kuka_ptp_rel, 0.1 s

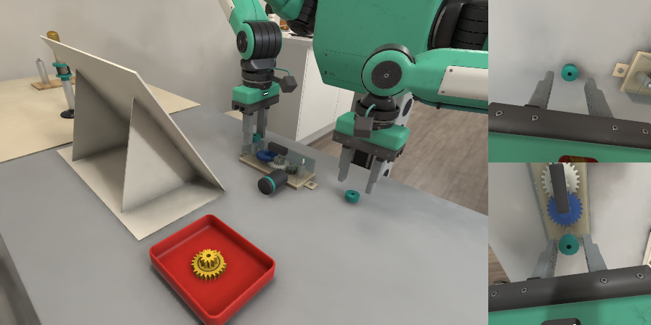R joints 119 12 -129 106 -66 54 160, 518 -27 64, 0 0 -100, 99 11 0, 37. L joints 81 53 -87 121 -97 89 72, 485 221 49, 0 -1 -100, 7 -100 1, 45. Torso joints 562. Base. Camera 960 406 354, -59 -62 -51, -74 68 3

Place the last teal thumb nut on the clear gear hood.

R: PTP_REL {A1 -1.12, A2 0.79, A3 1.33, A4 -0.03, A5 -1.30, A6 1.38, A7 -10.07}
